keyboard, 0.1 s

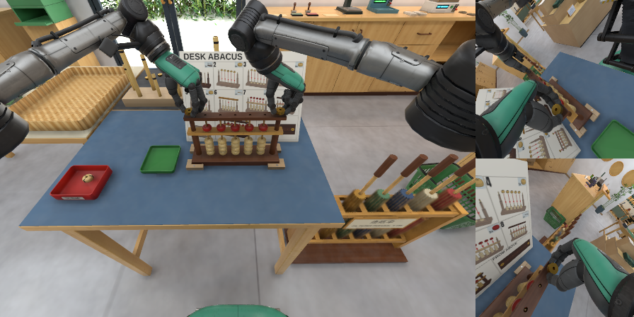R 116 283 443, -1 100 0, 98 1 21, 18, tips 14 29 124, 23 62 125, 6 63 125, -10 43 56, -22 42 51. L -134 282 440, -1 100 2, -95 -1 31, 18, tips 14 -30 124, 25 -63 125, 6 -63 125, -10 -43 56, -22 -42 51. Base. Camera 474, 0 74 68, 100 0 0

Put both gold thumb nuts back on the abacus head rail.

R> q1 thumb 0 -3 1 index 0 2 1 middle 0 2 1 L> q1 thumb 0 3 1 index 1 -2 0 middle 0 -2 1
